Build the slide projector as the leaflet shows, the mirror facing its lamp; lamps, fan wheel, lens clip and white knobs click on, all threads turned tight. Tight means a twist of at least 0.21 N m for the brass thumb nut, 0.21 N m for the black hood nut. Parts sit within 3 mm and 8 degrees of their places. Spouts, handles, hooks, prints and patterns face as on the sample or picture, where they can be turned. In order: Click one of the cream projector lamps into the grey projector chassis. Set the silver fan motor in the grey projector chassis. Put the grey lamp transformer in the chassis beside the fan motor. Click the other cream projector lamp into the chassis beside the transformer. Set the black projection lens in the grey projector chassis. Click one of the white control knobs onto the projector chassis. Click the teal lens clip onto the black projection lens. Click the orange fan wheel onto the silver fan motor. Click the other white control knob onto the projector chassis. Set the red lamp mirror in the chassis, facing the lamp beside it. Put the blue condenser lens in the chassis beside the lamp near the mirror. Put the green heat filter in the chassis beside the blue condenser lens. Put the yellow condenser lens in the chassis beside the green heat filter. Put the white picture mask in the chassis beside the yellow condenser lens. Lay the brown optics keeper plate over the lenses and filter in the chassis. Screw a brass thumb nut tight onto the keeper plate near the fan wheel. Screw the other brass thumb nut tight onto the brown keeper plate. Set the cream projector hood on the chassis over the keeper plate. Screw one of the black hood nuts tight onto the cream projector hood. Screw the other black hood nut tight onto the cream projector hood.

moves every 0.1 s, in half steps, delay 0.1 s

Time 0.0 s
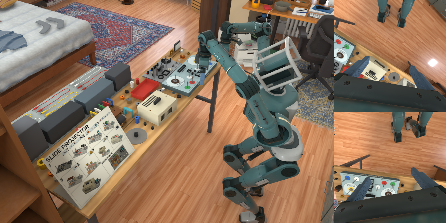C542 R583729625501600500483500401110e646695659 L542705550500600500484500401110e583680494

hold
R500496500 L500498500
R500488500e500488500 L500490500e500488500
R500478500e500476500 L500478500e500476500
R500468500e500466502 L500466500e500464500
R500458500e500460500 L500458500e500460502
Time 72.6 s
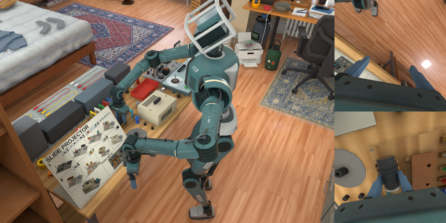C542 R427788559500600500415500553041e475712614 L460763438500600500497500400110e531693420

R505406524
R508420553
R514444583
R516470600
R516484606
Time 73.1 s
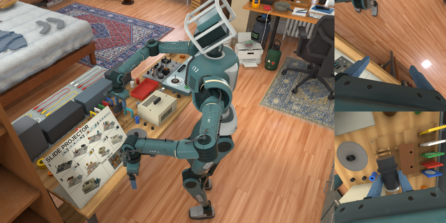C542 R429769572499600499415500553041e477702633 L460763438500600500497500400110e531693420

R520498609
R520504607
R520506609
R520508607
R523508606
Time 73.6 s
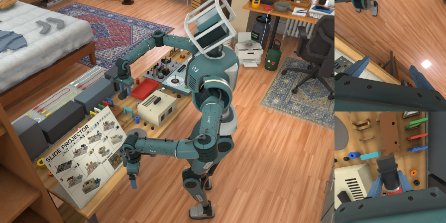C542 R433769601500600499415500553041e488701656 L460763438500600500497500400110e531693420

R525508604e555496564
R525506606e554492558
R524508608e559496555
R527508607e562500551
R527506605e559498545
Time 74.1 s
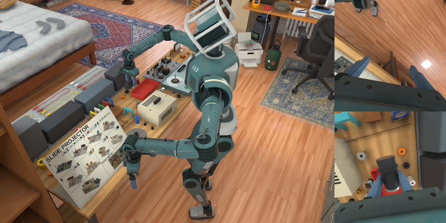C542 R439771630500600499415500553041e503700671 L460763438500600500497500400110e531693420

R529506605e560496541
R531506606
R533506606
R533506604
R534508600
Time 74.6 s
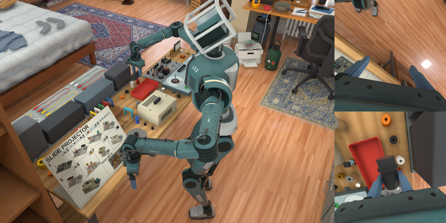C542 R447773659500600499415500553041e518700681 L460763438500600500497500400110e532693420

R536508601
R540506604
R542506600
R545506599
R547506597
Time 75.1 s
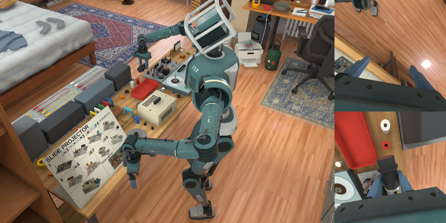C542 R457775686500600499415500553041e531701685 L460763438500600500497500400110e532693420

R550506596
R554506595
R559508592
R564508589
R569506584
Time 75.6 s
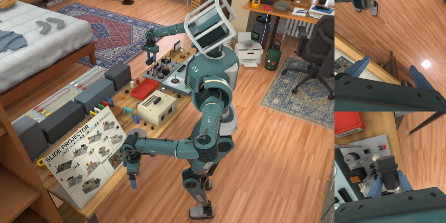C542 R471777712500600499415500553041e539701687 L460763438500600500497500400110e532693420

R572506578500500500500
R580508572
R582510562
R570512545
R551514528
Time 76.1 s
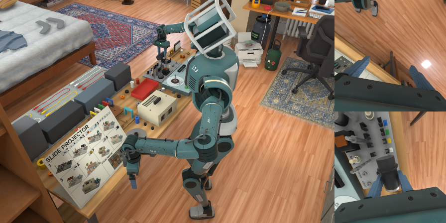C542 R490780731499600499415500553041e547700688 L460763438500600500497500400110e531693420

R526510512
R507502504
hold
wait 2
R500500500
R500504500
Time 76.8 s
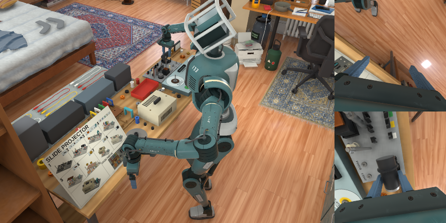C542 R495782734499600499415500553041e548700688 L460763438500600500497500400110e531693420

R500508500
R500510498
R500510500
R500510500
R500510500
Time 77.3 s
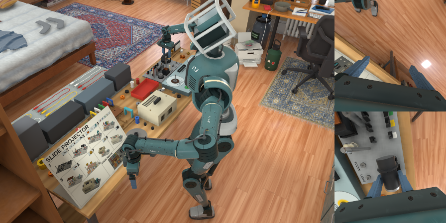C542 R495785734499600499415500553041e547700688 L460763438500600500497500400110e531693420

R500512500
R500512500
R500510500
R500508500
R500510500
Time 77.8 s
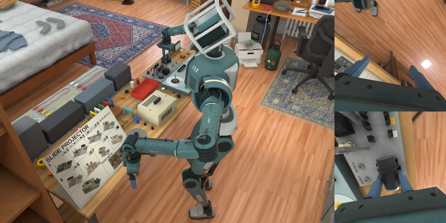C542 R495788734499600499415500553041e546701688 L460763438500600500497500400110e531693420

R500510500
R500510500
hold
hold
R500500498
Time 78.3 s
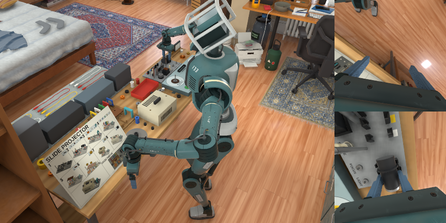C542 R495790734499600499415500553041e545702688 L460763438500600500497500400110e531693420

hold
R500500500500500500511
hold
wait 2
R500498500
R500478498
